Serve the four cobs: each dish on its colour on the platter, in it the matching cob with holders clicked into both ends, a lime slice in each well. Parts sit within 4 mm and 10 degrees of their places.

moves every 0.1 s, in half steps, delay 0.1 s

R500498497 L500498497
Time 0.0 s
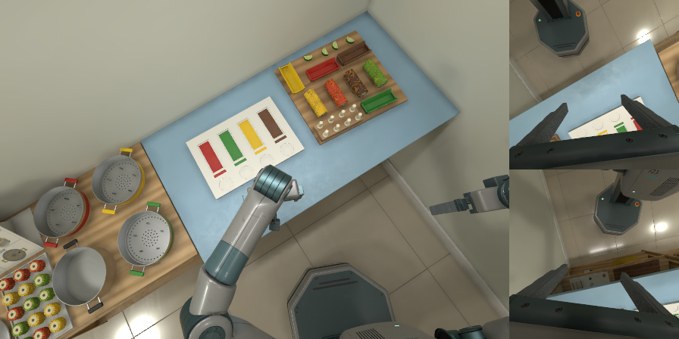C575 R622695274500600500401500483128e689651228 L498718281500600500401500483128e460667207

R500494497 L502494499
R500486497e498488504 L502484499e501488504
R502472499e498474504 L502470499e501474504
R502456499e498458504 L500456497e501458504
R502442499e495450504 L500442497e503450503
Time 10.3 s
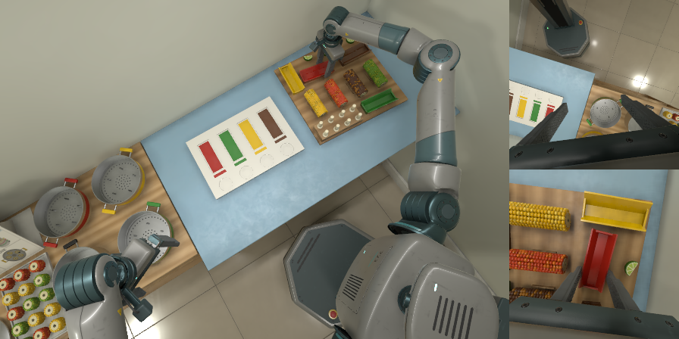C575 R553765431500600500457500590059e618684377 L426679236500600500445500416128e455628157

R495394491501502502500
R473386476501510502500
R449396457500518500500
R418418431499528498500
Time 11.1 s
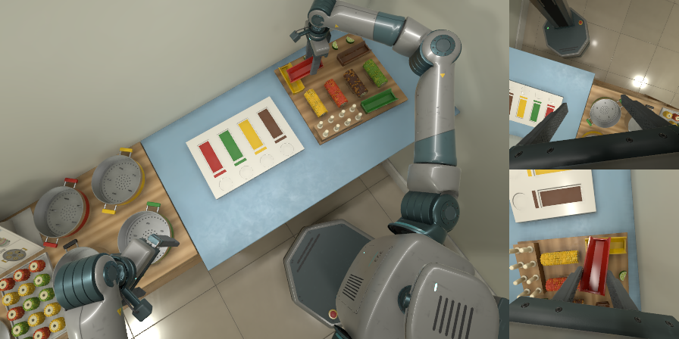C575 R534739416500600501479500598057e611673376 L425679236500600500445500416128e455628157

R372480394498544501500e404468491
R372486394498544501500
R371490392498544501500
R371492392501542502500
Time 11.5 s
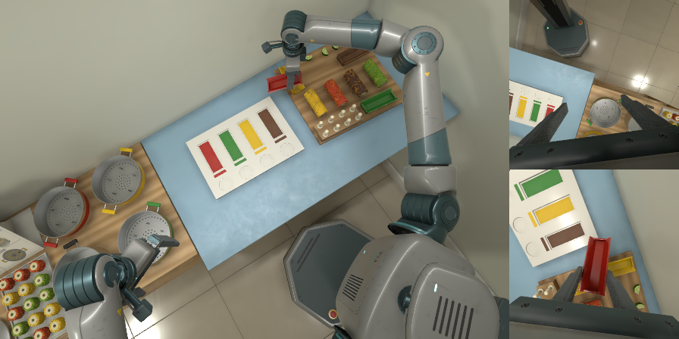C575 R512737399500600500504500600057e596667375 L426679236500600500445500416128e455627157

R371494392501542502500
R371496392501542502500e376480465
R371498392498542501500e371480456
R371496392498542501500
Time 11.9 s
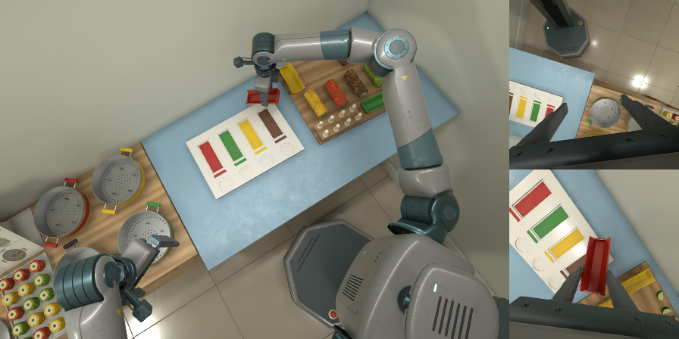C575 R491736381501600500528499596057e578663371 L425679236500600500445500416128e455627157

R372496394501542502500
R372496394501542502500
R372498394501542502500
R372500394501544502500
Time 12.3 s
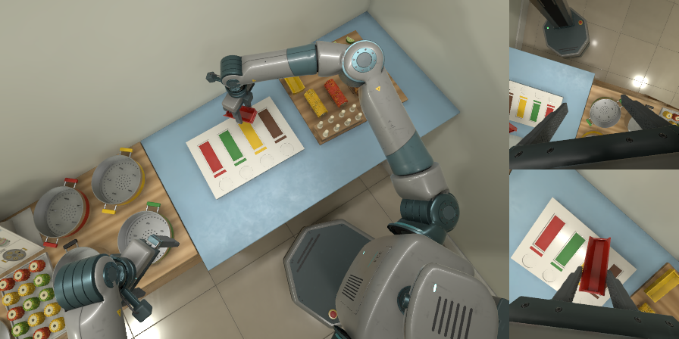C575 R469736364501600500551499586057e556661362 L425679236500600500445500416128e455627157

R374508395501544502500
R378530397500546503500
R387554405500546503500e379542404
R405580419500546503500e394560415
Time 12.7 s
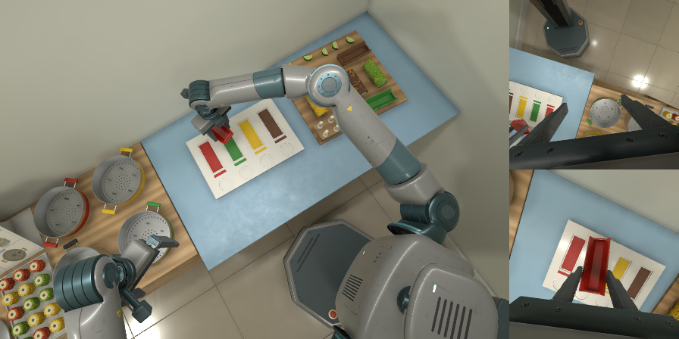C575 R447739347501600500571499570057e535663348 L425679235500600500445500416128e455627157

R425594438501542502500e414568426
R450584458501532502500
R470564475501522502500
R488536489
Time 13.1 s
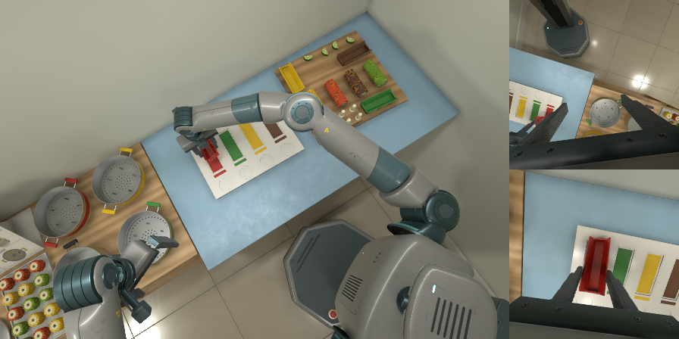C575 R435754337501600500585499552057e520672335 L425679235500600500445500416128e455627157

hold
hold
R504506499
hold
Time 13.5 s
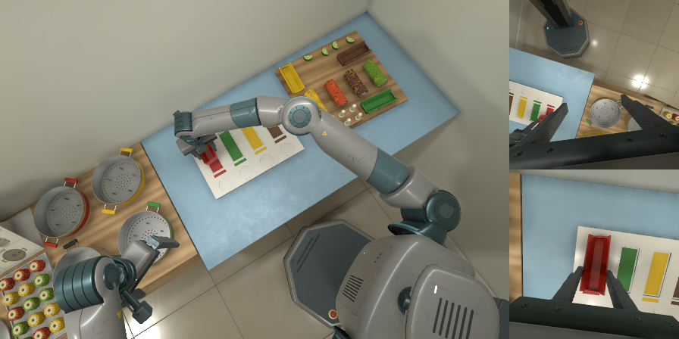C575 R433756336500600501587500549056e518674334 L426679235500600500445500416128e455627157

hold
R506506498501500504500
R509510495505500512500
R512514489510500518500
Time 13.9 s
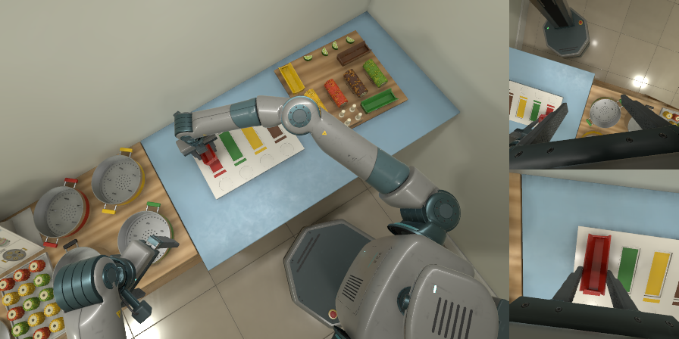C575 R433757335498600502587500549056e518674334 L425679235500600500445500416128e455627157

R515514487510500521500
R515514484511500522500
R514514485511502522500
R511514485513502524500
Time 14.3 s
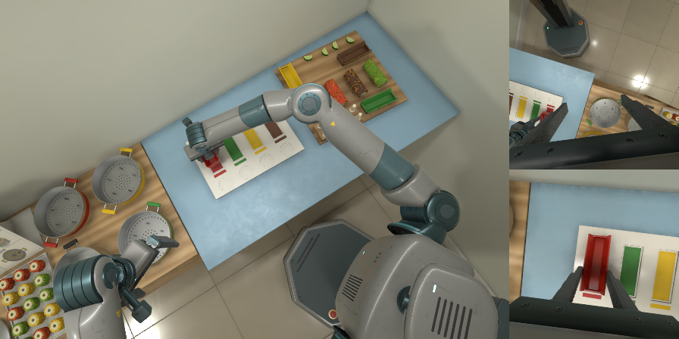C575 R435760333486599509587508549056e524669340 L425679235500600500445500416128e455627157

R511514485511502525500
R512514487513500524500
R512512487510500521500e515490511
R508506491506500513500e507502508
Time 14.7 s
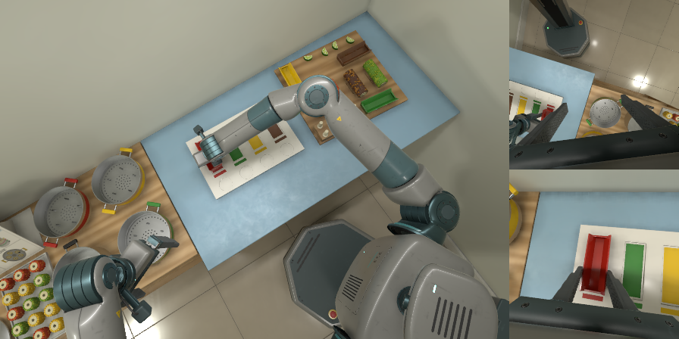C575 R436763331473595517586516549056e529664343 L425679235500600500445500416128e455627157

R506502495e501506504
hold
hold
hold
R503498500501500502500
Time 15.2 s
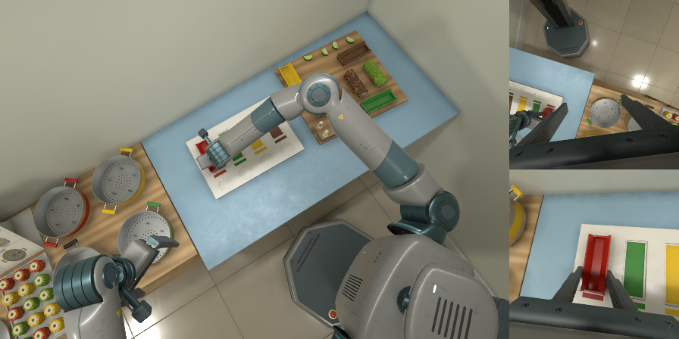C575 R437764330469593518585518549056e530663344 L425679235500600500445500416128e455627157

hold
hold
hold
R502502499
R502506499501500502500
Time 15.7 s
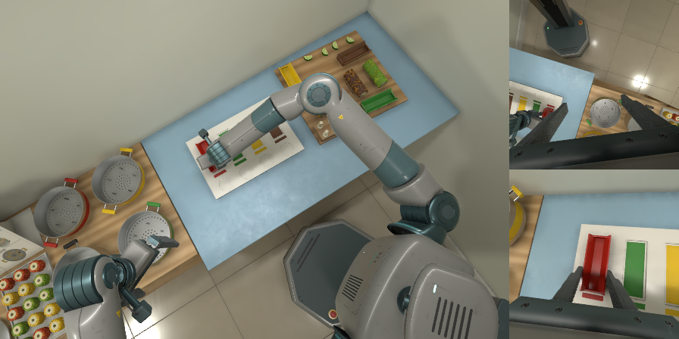C575 R437764330469593519585519549056e530663344 L425679235500600500445500416128e455627157

R502506499
R502504499501500502514
hold
hold
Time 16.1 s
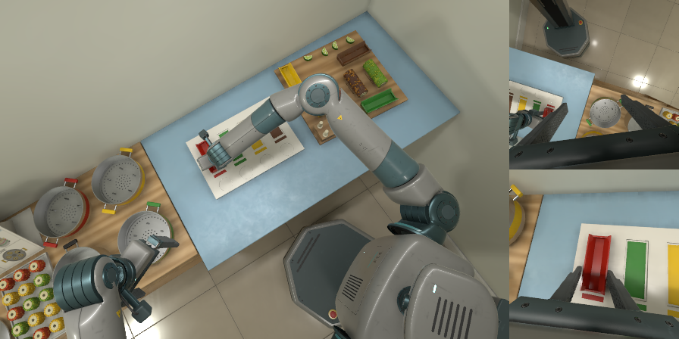C575 R436765330468593519585519549071e530664343 L425679235500600500445500416128e455627157

hold
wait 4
R504498502
R505498503
hold
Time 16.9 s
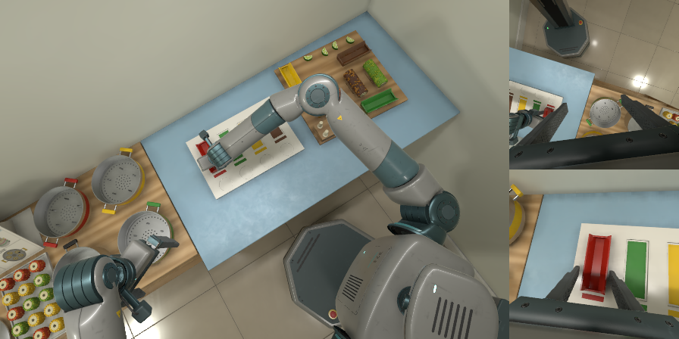C575 R436765330468593519585519549070e530664343 L425679235500600500445500416128e455627157

hold
hold
hold
R503482500
R503462500
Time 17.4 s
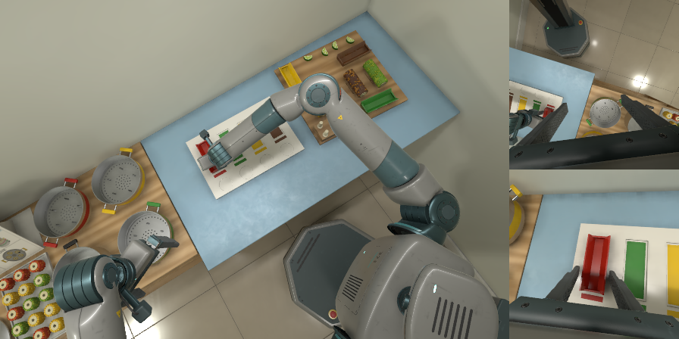C575 R437765330468593519585519549070e530664344 L425679235500600500445500416128e455627157

R505428503
R513404512499500498500
R534400536497500497500
R560414562495502494506
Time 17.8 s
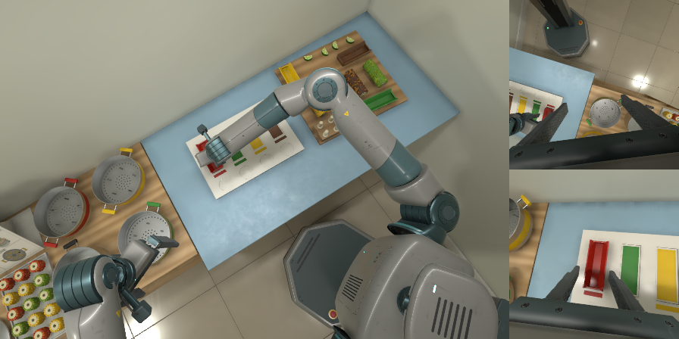C575 R438754332468593519585519549070e533659344 L425679235500600500445500416128e455627157

R583436589492502491500e583476555
R599454607492502488500
R611468618492502488500
R614476621492502488500
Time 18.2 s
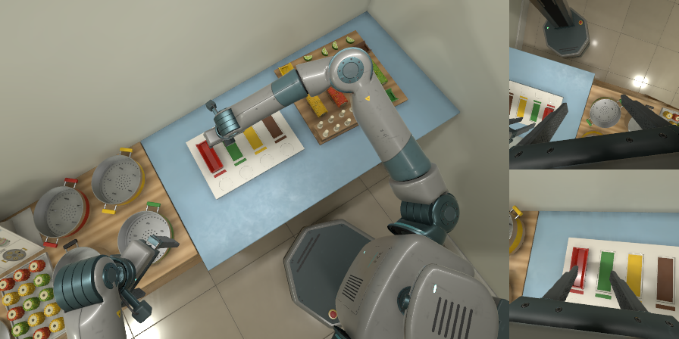C575 R451743346473595516586516548076e546653352 L425679235500600500445500416128e455627157

R615484622491504487500
R615488622491504487500e594516550
R615492622491504487500
R615494622494502487500
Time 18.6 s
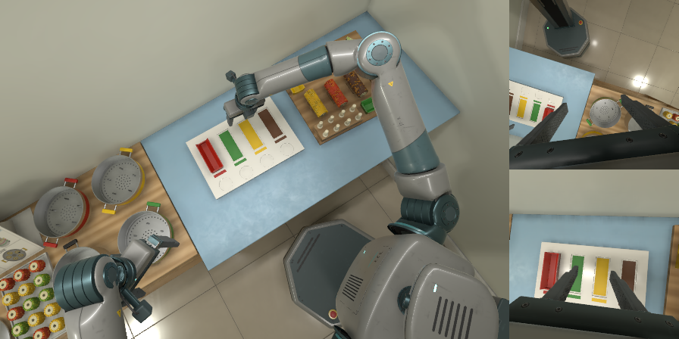C575 R470741367480597512588513545076e564655363 L425679236500600500445500416128e455627157

R615498622494502487500e582546542
R615500622494502487500
R615504622492504485500
R615506622494504487500
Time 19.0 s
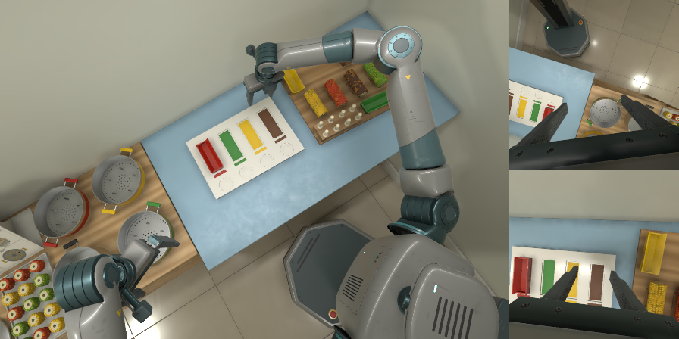C575 R489740387487599507589508544076e580660370 L425679236500600500445500416128e455628157

R614516621494504487500
R614524618494504487500
R607532613494504487500
R598536603495502488500e511530509
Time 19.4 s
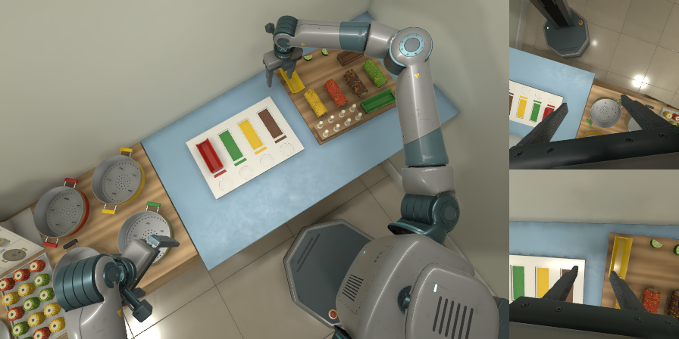C575 R507743407494600503591504542076e590667374 L426679236500600500445500416128e455628157

R578532580495502491500
R554522556
R531510529499500496500
hold
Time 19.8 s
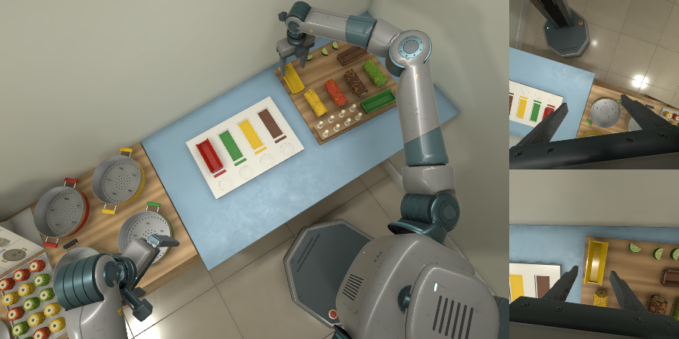C575 R520749421499600500591501541076e592671375 L426679236500600500445500416128e455627157

R504498502502500499500
hold
hold
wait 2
R499498496
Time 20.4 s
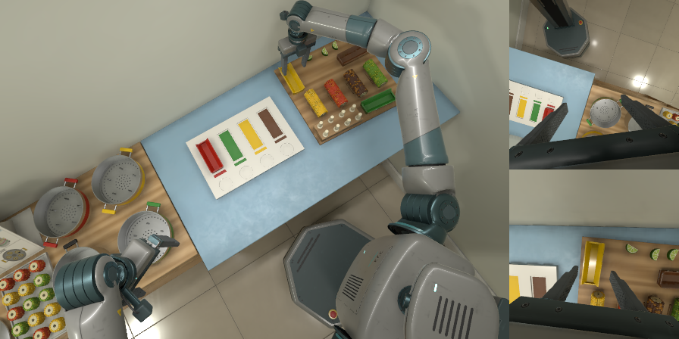C575 R521749422500600500591500541076e592672375 L426679236500600500445500416128e455627157

hold
R499496496
hold
hold
R499514496
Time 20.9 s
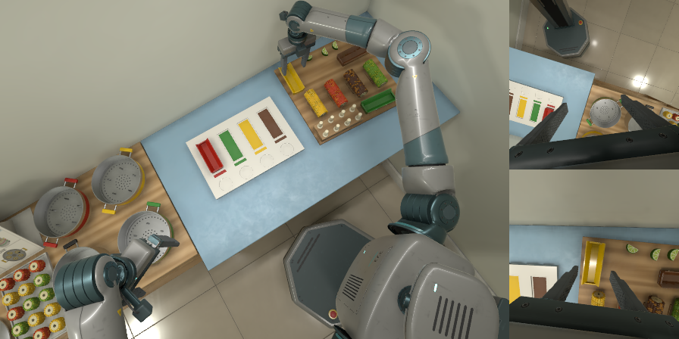C575 R520749422500600500591500541076e592672375 L426679236500600500445500416128e455627157

R497534497
R495562497
R493578498
R496576498
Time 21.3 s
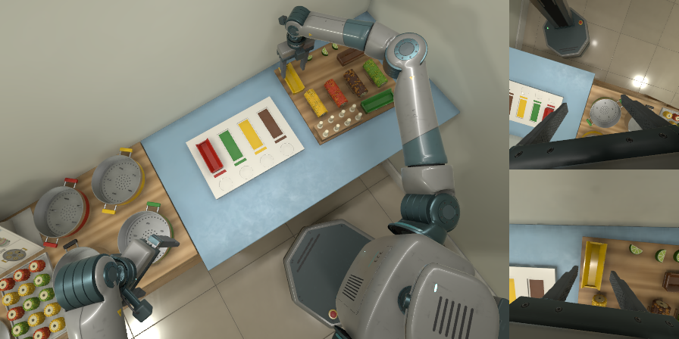C575 R520756421500600500591500541076e591674376 L426679236500600500445500416128e455627157

R499562498
R500536497
hold
hold
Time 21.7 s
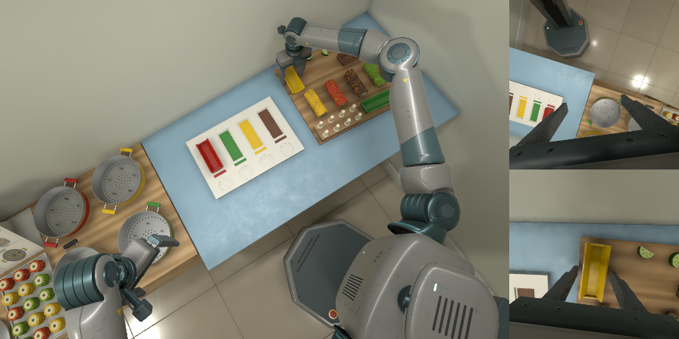C575 R519766422500600500591500541076e590679376 L426679236500600500445500416128e455627157

hold
R502498496500498500470
hold
hold
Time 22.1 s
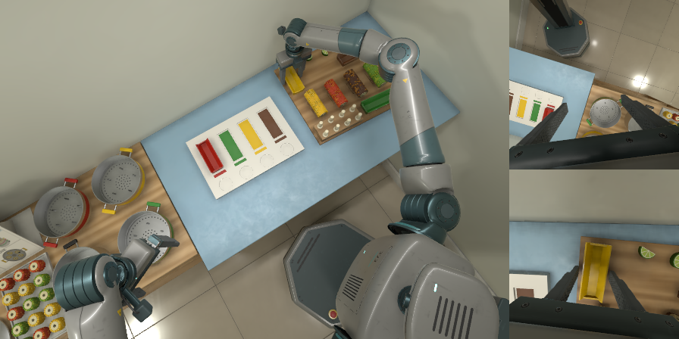C575 R519766422500600500591500541058e590679376 L426679236500600500445500416128e455627157

R500496497
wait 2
R502478499
R500456497
R498416494
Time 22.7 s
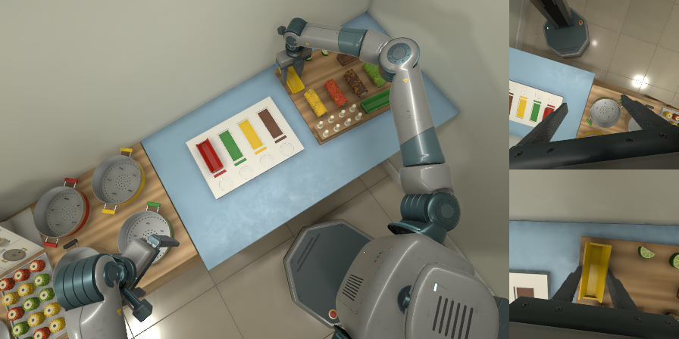C575 R519765422500600500591500542057e590679376 L426679236500600500445500416128e455628157

R492388485e494448490
R476380460
R455392430502498499500
R433414399502496499500
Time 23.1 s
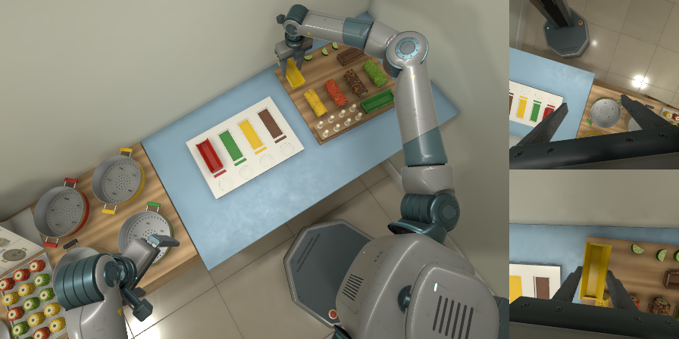C575 R517748418499600500591501542057e591672375 L426679236500600500445500416128e455627157

R416434377
R408452365499496498500
R403466356497494500500e429464474
R402480355
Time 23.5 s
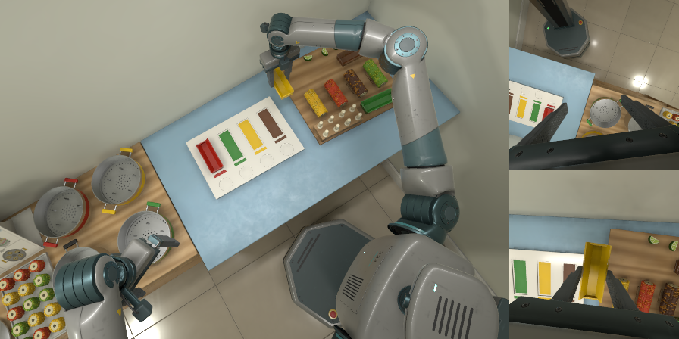C575 R503738399500600501590499544057e585664372 L425679236500600500445500416128e455628157

R403496356498494501500
R406520359500494500500
R410546366500494500500
R423578384500494500500
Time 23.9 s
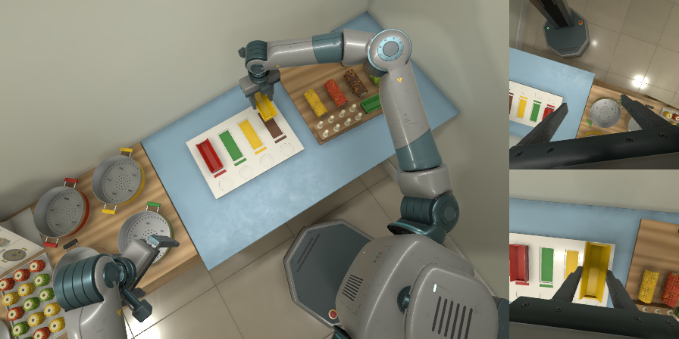C575 R486739376500600501588499547057e573659368 L425679236500600500445500416128e455628157

R437596407498494501500e421536479
R459590435
R476570460
R490540479
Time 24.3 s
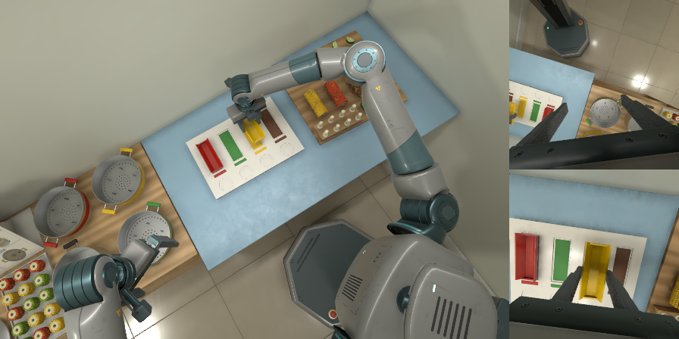C575 R476753361501600500587499549057e559664364 L425679236500600500445500416128e455628157

hold
hold
R502498499
hold
hold
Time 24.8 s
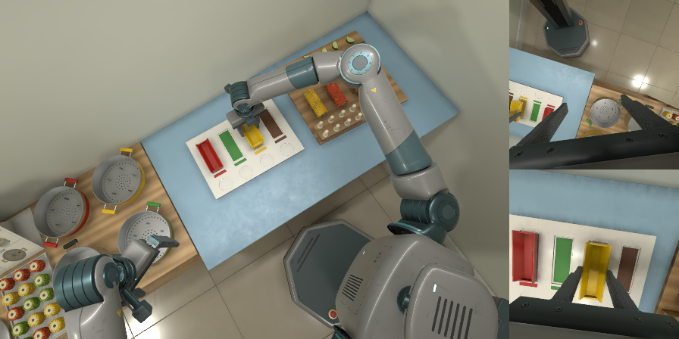C575 R475757359500600500587500549057e557666364 L425679236500600500445500416128e455628157

hold
hold
R503498500
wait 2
R503506500
R503516500
R503532500
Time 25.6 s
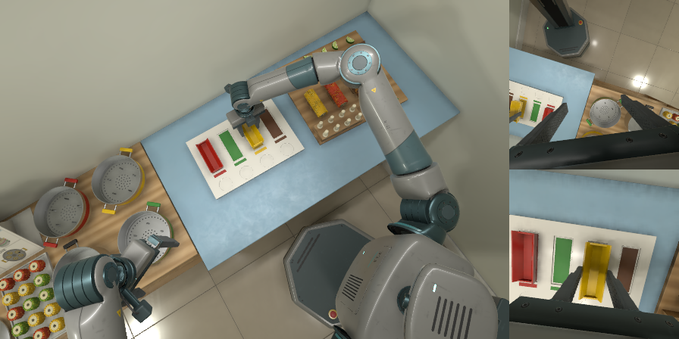C575 R475758359500600500587500549057e557666364 L425679236500600500445500416128e455628157

R504542502500498500500
R503540500
R503530500
R502516499501500502500
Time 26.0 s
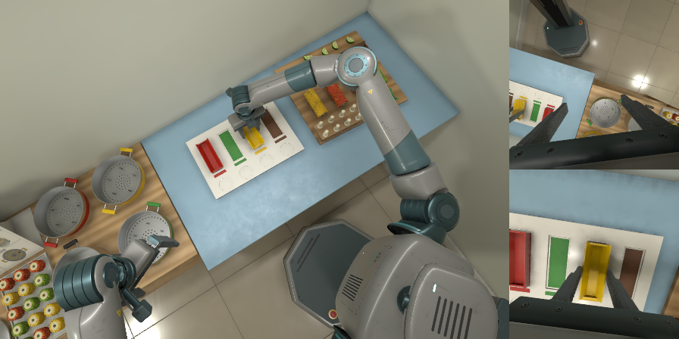C575 R475765360500600500587500550057e556670365 L425679236500600500445500416128e455628157

R503506497501500502515
hold
R503500500
hold
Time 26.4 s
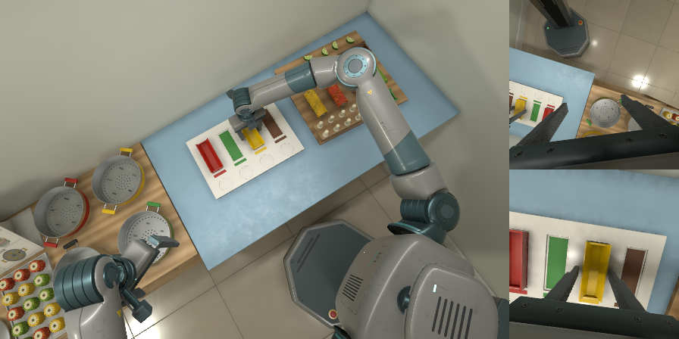C575 R475766359500600500586500550072e556671365 L425679236500600500445500416128e455628157

hold
hold
hold
R502480499
R502458499
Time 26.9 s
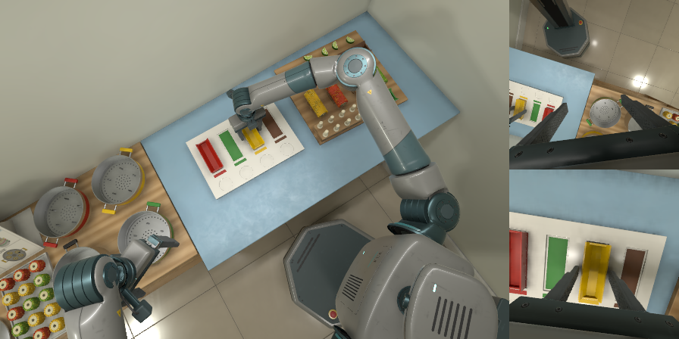C575 R475766360500600500586500550072e556671365 L425679236500600500445500416128e455628157

R507422502500498500500
R519398510500494500500
R545398533500484500500e550456509
R574414557500472500504e577466521
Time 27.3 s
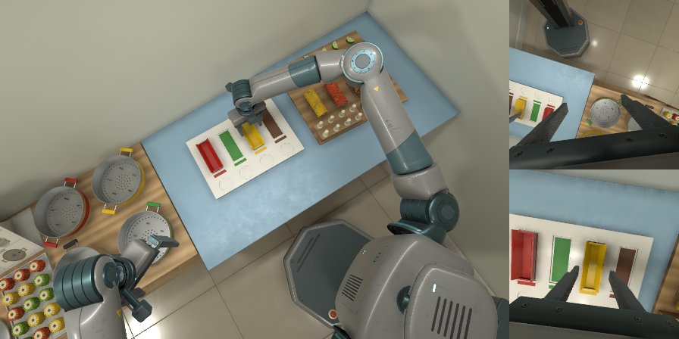C575 R477754361499600500586500552072e559666365 L425679236500600500445500416128e455628157

R605436581499460498500
R624452596499454498500
R633466604500450500500
R636476607500448500500
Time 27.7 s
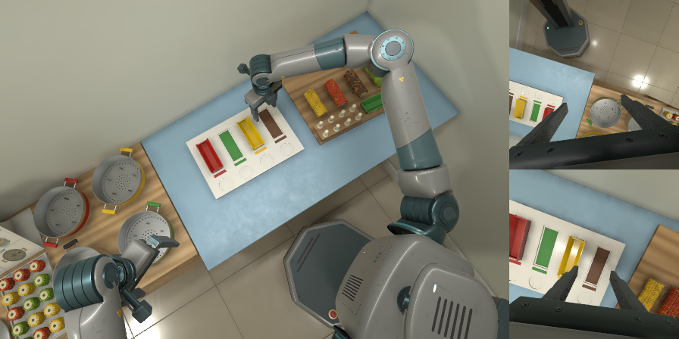C575 R493743374499600500572500569076e576662369 L425679236500600500445500416128e455628157

R637482608502448499500e620524525
R638488606500448497500e614526517
R636492607502448499500e608526511
R638496606502448499500e602528507
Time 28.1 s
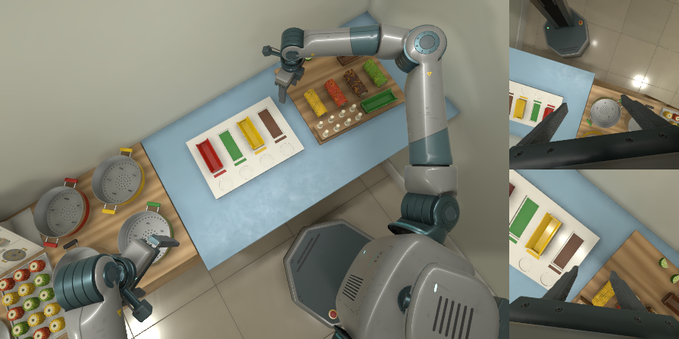C575 R516741392499600500548500588076e598666374 L426679236500600500445500416128e455627157

R639498607502448499500
R637496608502448499500
R639498607500448497500
R637498608502448499500
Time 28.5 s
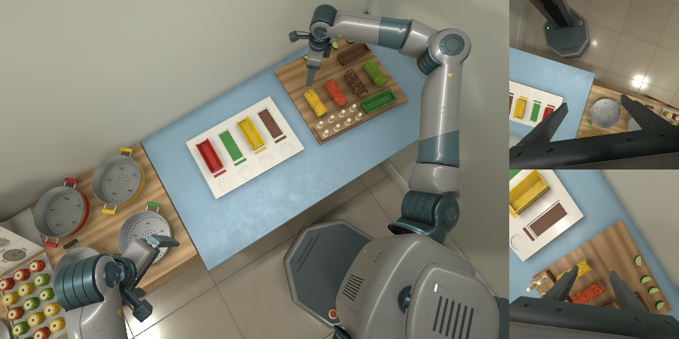C575 R539741411499600500520500598076e616671375 L426679236500600500445500416128e454628157

R638500606502448499500
R638504606502448499500e544524496
R636512607502448499500e533520495
R635522605502448499500e517514498
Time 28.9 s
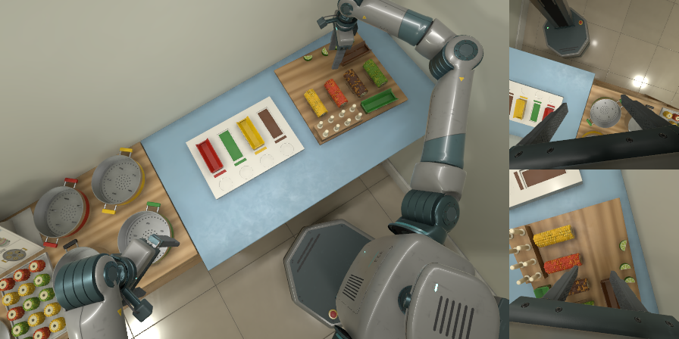C575 R562741429499600499490501599076e627677374 L426679236500600500445500416128e454628157

R628532601502450499500
R617536591502454499500
R592532571503464497500
R565522550503474497500
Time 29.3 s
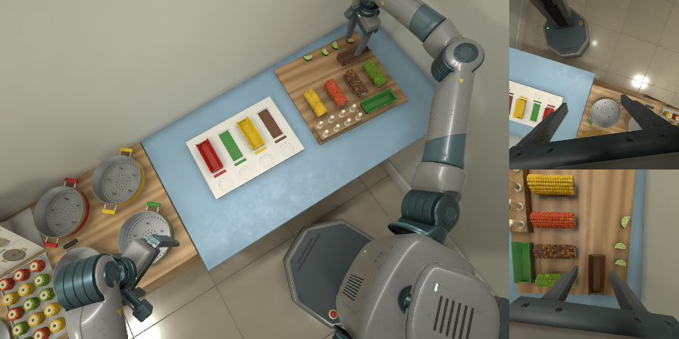C575 R583747445499600498463501593076e630680374 L426679236500600500445500416128e454628157

R535512528
R515502511503492500500
hold
hold
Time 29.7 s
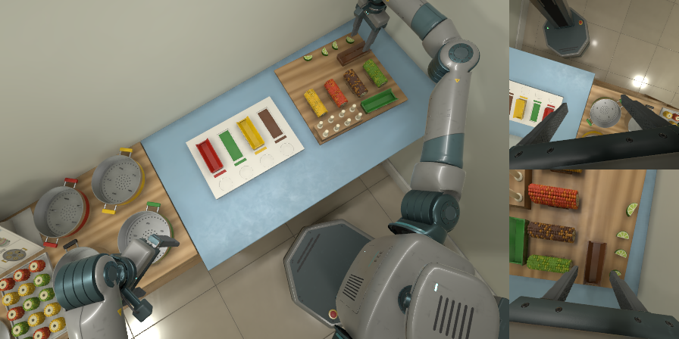C575 R589749450499600499455500589076e628682374 L426679236500600500445500416128e454628157

R500496497502500499500
hold
hold
R499514496
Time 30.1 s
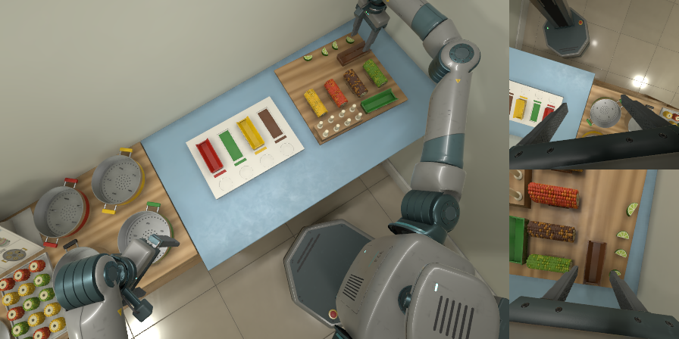C575 R589749450500600500454500589076e629682374 L426679236500600500445500416128e454628157

R496534495
R495560494500498500500
R493576495
R496576495
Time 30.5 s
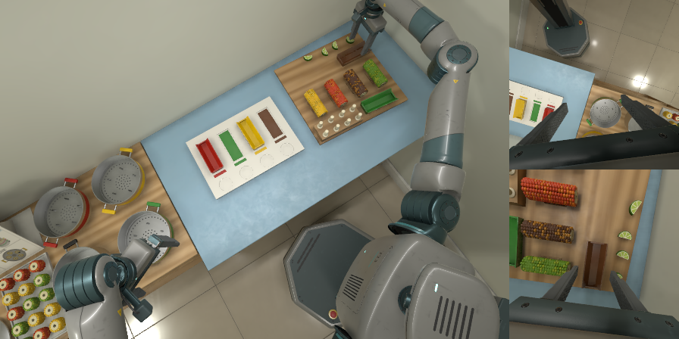C575 R588756450500600500454500589076e628683375 L426679236500600500445500416128e454628157

R499560496
R499536496
hold
hold
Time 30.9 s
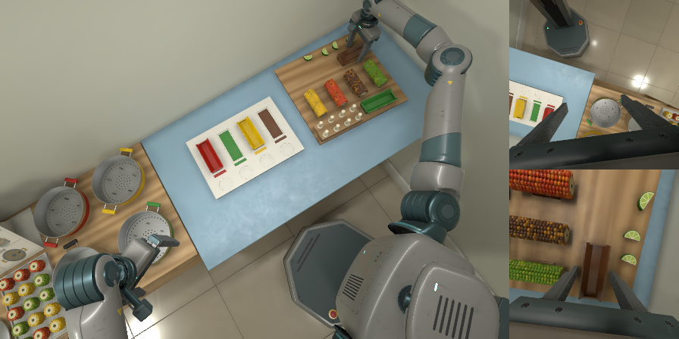C575 R588766450500600500454500589076e628687375 L426679236500600500445500416128e454628157

hold
R500496497502500499470
hold
hold
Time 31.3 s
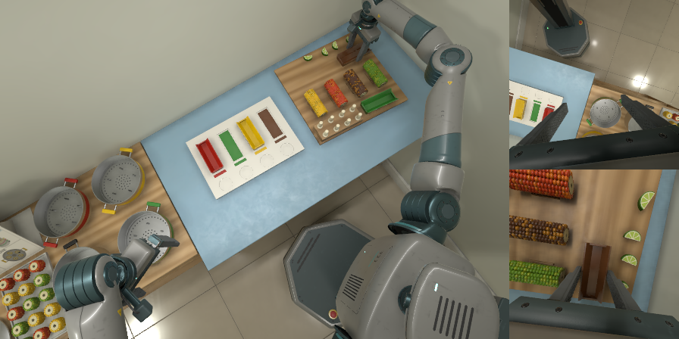C575 R588766450500600500453500589057e628687375 L426679236500600500445500416128e454628157

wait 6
R499496496
hold
hold
hold
hold
R502480496
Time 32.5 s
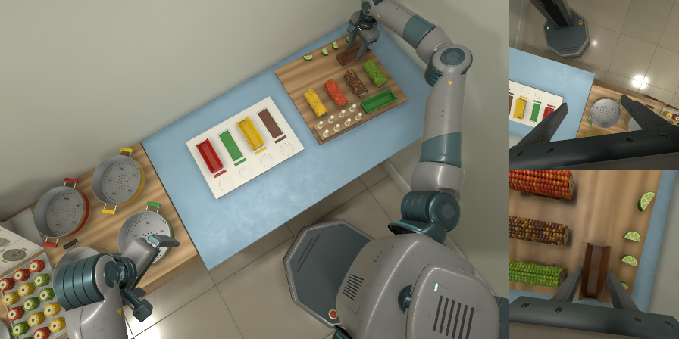C575 R587766450501600500454500589057e628687375 L426679236500600500445500416128e454628157

R502460496
R499424496
R495396491500502500500e496460495
R477388477500510500500e496456495
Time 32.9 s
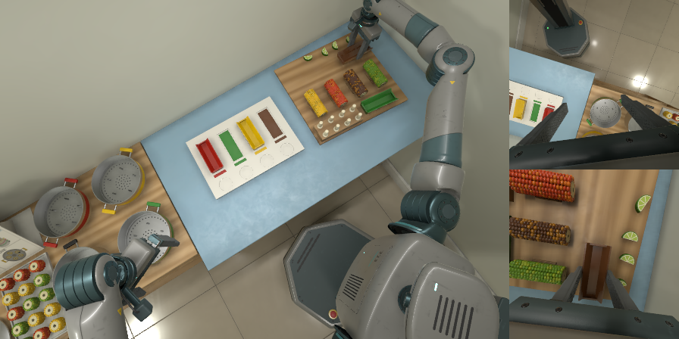C575 R587761450501600500454500589057e629686375 L426679236500600500445500416128e454628157

R456396459500520500500e497462497
R426416434500534500500e497468497
R404436414500544500500e496476498
R389452401500550500500e486480502
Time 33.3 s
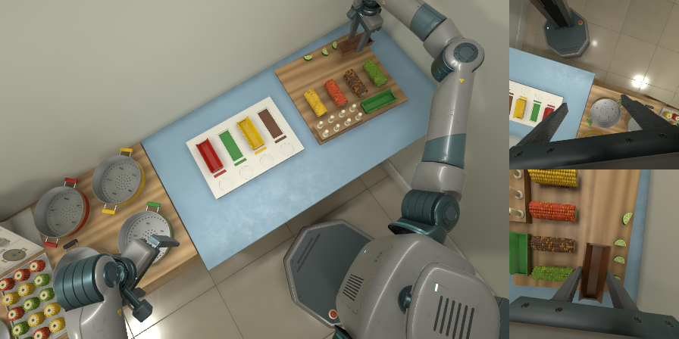C575 R581745444500600501462500593057e630680374 L426679236500600500445500416128e454628157

R381462394498552501500e471474504
R378472391498552501500
R377478390498554501500
R376484388498554501500
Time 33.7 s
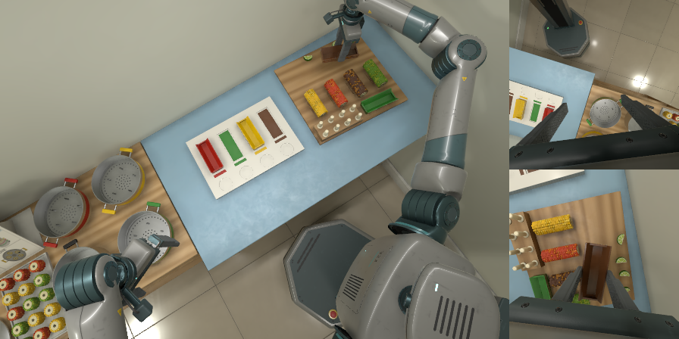C575 R562738428501600501491499600057e628676374 L426679236500600500445500416128e454628157

R376490388498554501500
R376494388498552501500e425468505
R376496388498552501500e418468503
R377498390498552501500e409464500
